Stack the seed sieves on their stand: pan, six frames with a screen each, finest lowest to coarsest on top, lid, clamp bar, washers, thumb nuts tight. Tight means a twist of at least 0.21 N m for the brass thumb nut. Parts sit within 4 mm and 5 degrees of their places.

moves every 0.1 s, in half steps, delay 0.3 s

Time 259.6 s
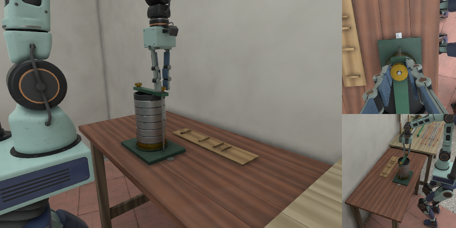C517 R491528435501600499426500433028e432427377

R495500503503606501500
R497500502503584501500
R497500502502538499500
R497500502500510500500
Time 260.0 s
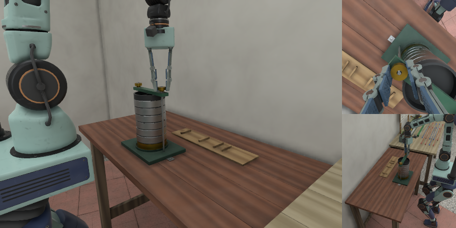C517 R491528434500600499400500508028e432427377

hold
hold
R499500503500498500510
R499500503500498500509
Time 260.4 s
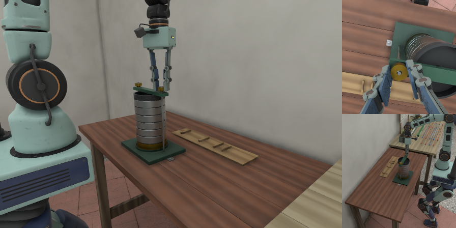C517 R491528434500600500411500545028e432427376

hold
R498500501
R499500498500474500500
R500500500500432500500
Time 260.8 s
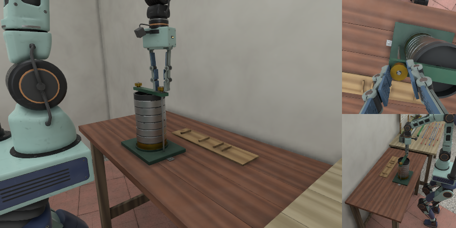C517 R491528435500600500411500545034e432427376

R500500500500404500500
R500500500500392500500
R500500500498392501500
R500500500498394501500
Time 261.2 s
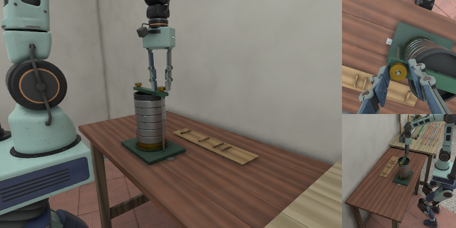C517 R491528435500600500402500522037e432427376

R500500500500394500500
R500500500500392500500
R500500500499392498500
R500500500499394498500
